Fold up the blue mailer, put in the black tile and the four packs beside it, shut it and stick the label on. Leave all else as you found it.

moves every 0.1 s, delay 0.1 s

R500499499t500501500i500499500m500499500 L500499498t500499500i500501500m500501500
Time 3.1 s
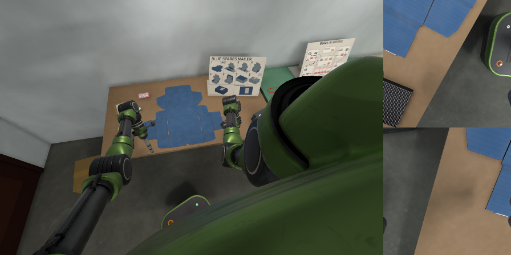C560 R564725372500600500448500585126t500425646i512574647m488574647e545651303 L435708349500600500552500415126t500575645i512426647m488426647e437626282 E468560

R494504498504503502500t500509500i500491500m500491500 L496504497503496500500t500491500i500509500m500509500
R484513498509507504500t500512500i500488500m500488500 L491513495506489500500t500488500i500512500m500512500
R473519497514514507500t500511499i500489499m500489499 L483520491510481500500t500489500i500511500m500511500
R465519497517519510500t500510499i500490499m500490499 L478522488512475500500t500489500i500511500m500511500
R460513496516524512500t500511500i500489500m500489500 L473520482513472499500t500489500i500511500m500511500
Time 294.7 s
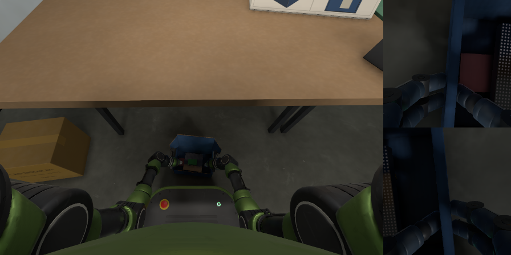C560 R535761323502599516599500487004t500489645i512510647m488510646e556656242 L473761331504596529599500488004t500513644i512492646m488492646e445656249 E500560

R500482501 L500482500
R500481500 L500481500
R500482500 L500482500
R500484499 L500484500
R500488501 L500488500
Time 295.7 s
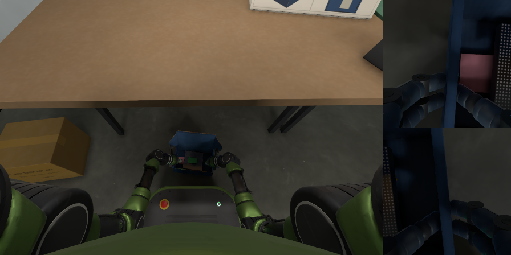C560 R535752323502599516599500488004t500489645i512510647m488510646e556656236 L472752331504596529599500488004t500513644i512492646m488492646e445656243 E500560

R499469502500498500500 L498469497501498500500
R499462502500497500500 L498462497501497500500
R499458502501497500500 L498458496500497500500
R499456501501497500500 L498456495500497500500
R499456500500497500500 L498456494500497500500
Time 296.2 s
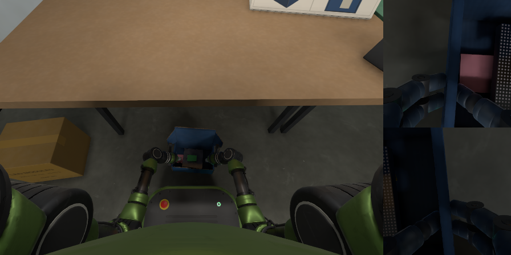C560 R535737324502599517600500491004t500489645i512510647m488510646e556655232 L472737330503596529600500491004t500513644i512492646m488493646e444656235 E500560

R498457498500497500500 L497457492
R498458495500497500500 L497457489500497499500
R497458493 L496458488
R497457492500498500500 L496458486501497500500
R497458491500497500500 L496458486
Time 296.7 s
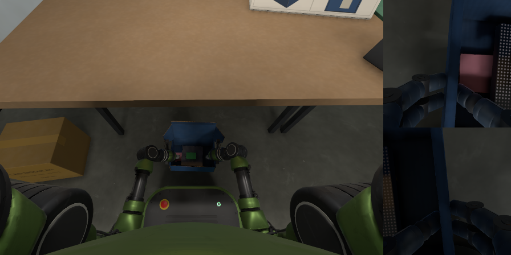C560 R534718323501599517600500495004t500489645i512510647m488510646e557655227 L470718326502596529600499495004t500513644i512492646m488493646e443654226 E500560

R497459491500497500500 L496459485500497500500
R497461491 L496461486
R497467492500498500500t500520490i500480490m500483492 L497467488500498500500
R498474494 L498474490
R499484497 L499484494500499500500
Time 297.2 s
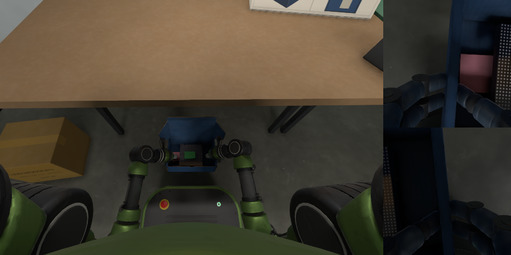C560 R532702319501599517600500499004t500489645i512510647m488510646e557654224 L469702320501596529600500499004t500513645i512492646m488493646e442652219 E500560

hold
hold
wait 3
Li500517491
L500500499
hold
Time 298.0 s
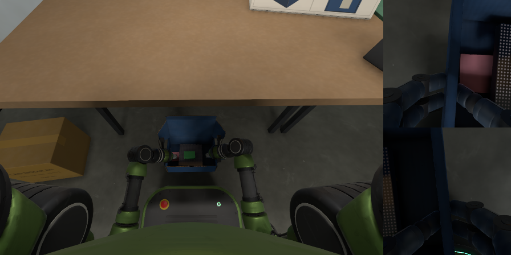C560 R532699318500599516600500499004t500489645i512510647m488510646e557654224 L469699319501596529600500500004t500513644i512492646m488493646e442652217 E500560

hold
hold
B499500500
B493500500
B480500500
B465500500
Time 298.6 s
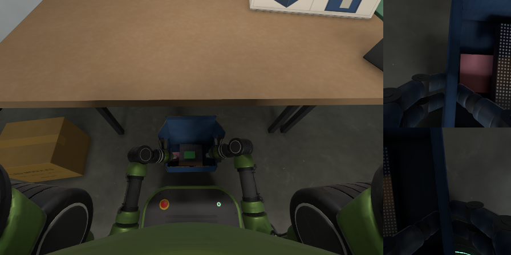C560 R532699318500599516600500499004t500489645i512510647m488510646e557654223 L469699318501596529600500500004t500513644i512492646m488493646e442652216 E500560

B453500499
B444500499
B440500499
B439500500
B442500500
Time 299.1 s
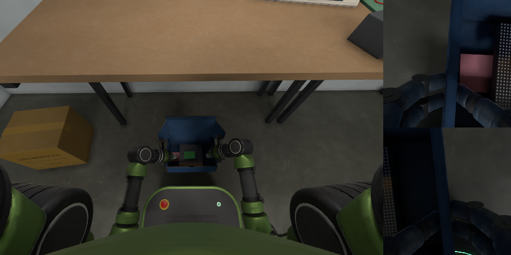C560 R532699318500599516600500499004t500489645i512510647m488510646e557654224 L469699319501596529600500500004t500513644i512492646m488493646e442652217 E500560

B448500499
B458500499
B471500500
B486500500
hold
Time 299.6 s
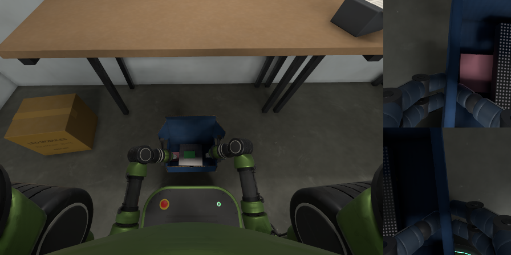C560 R532699319500599517600500499004t500489645i512510647m488510646e557654225 L469699319501596529600500500004t500513644i512492646m488493646e442652218 E500560

hold
hold
hold
hold
R500498500 L500498500
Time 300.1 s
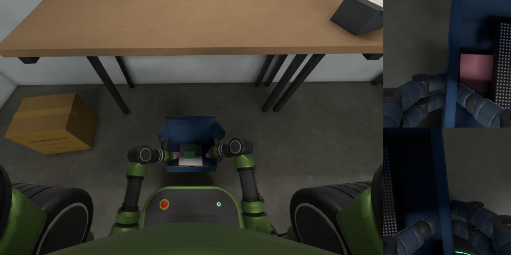C560 R532699318500599516600500499004t500489645i512510647m488510646e557654224 L469699319501596529600500500004t500513644i512492646m488493646e442652217 E500560

R500495500e500496500 L500495500e500496500
R500491500e500492500 L500491500e500492500
R500487499e500488500 L500487499e500488500
R500484499e500484500 L500484499e500484499
R500480499e500481500 L500480499e500481499
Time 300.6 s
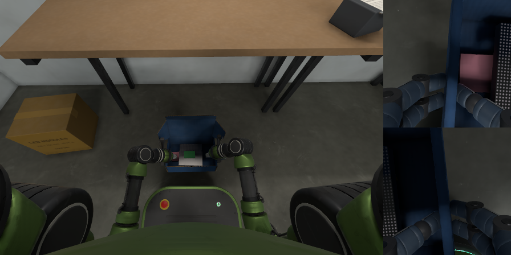C560 R532699318500599516600500499004t500489645i512510647m488510646e557654224 L469699319501596529600500500004t500513644i512492646m488493646e442652217 E500560

R500477500e500478500 L500476500e500477500
R500473500e500476500 L500473500e500476500
R500470500e500475501 L500470500e500475500
R500469500e500475501 L500469499e500475500
R500472500e500475500 L500471499e500475500
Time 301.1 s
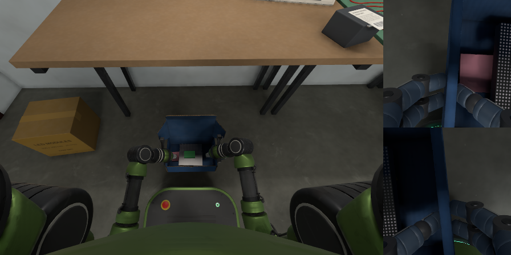C560 R532698318500599516600500499004t500489645i512510647m488510646e557654224 L469698319501596529600500500004t500513644i512492646m488493646e442652217 E500560

R500473500e500475500 L500473500e500475500
R500474499e500475500 L500474500e500475500
R500473499e500475500 L500474500e500475500
R500475499e500475499 L500475499e500475500
R500475500e500475500 L500475499e500475500
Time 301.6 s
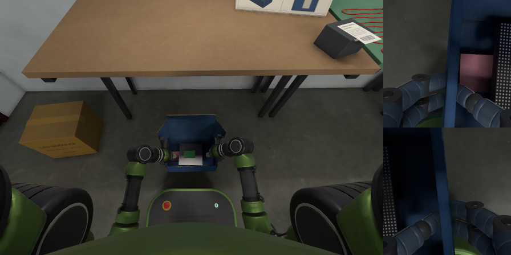C560 R532697318500599516600500499004t500489645i512510647m488510646e557654224 L469697319501596529600500500004t500513644i512492646m488493646e442652217 E500560

R500476500e500475500 L500475499e500475500
R500474500e500475500 L500474500e500475500
R500474500e500475500 L500474500e500475500
R500473499e500475500 L500473500e500475500
R500473499e500475500 L500474499e500475500
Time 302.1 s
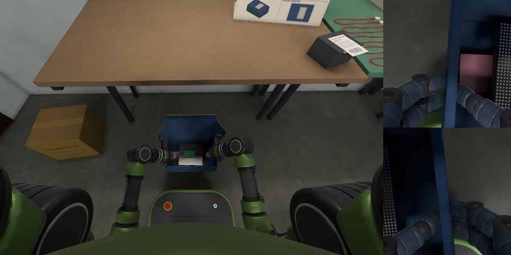C560 R532697318500599516600500499004t500489645i512510647m488510646e557654224 L469698319501596529600500500004t500513644i512492646m488493646e442652217 E500560

R500474499e500475500 L500474499e500475500
R500475500e500475500 L500475499t500480491i500518491e500475500
R500475500e500475500 L500475500e500475500
R500475500e500475500 L500475500e500475500
R500475499t500519491i500479489m500482491e500475500 L500475500e500475500
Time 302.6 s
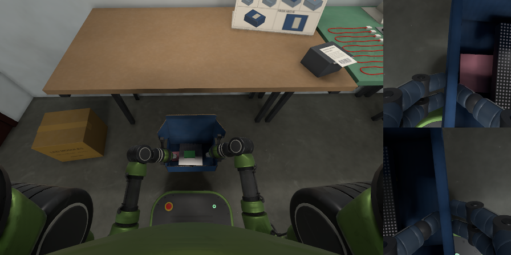C560 R532697318500599516600500499004t500489645i512510647m488510646e557654224 L469698319501596529600500500004t500513645i512492646m488493646e442652217 E500560

R500473499e500475500 L500473499e500475500
R500473499e500475500 L500473499e500475500
R500474500e500475500 L500473499e500475500
R500475500e500475500 L500475499e500475500
R500475500e500475500 L500475499e500475500
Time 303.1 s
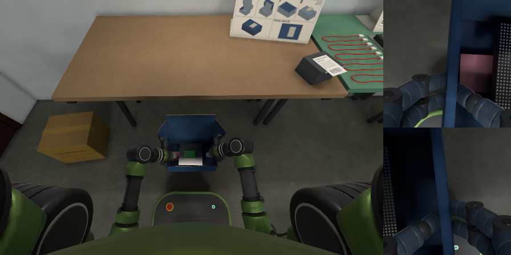C560 R532697318500599516600500499004t500489645i512509647m488510646e557654224 L469697319501596529600500500004t500513645i512492646m488493646e442652217 E500560

R500474499e500475500 L500474499e500475500
R500474499e500475500 L500474500e500475500
R500474499e500475500 L500474500e500475500
R500474499e500475500 L500474500e500475500
R500475500e500475500 L500475499e500475500
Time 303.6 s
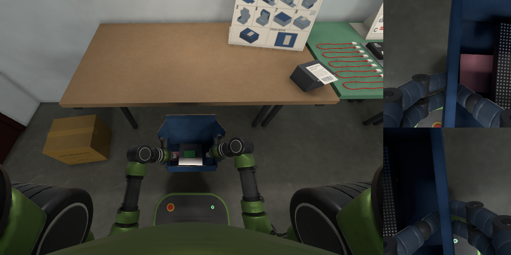C560 R532697318500599516600500499004t500489645i512509647m488510646e557654224 L469698319501596529600500500004t500513645i512492646m488493646e442652217 E500560

R500475500e500475500 L500475499e500475500
R500474500e500475500 L500474499e500475500
R500474499e500475500 L500474499e500475500
R500473499e500475500 L500473499e500475500
R500474499e500475500 L500474499e500475500
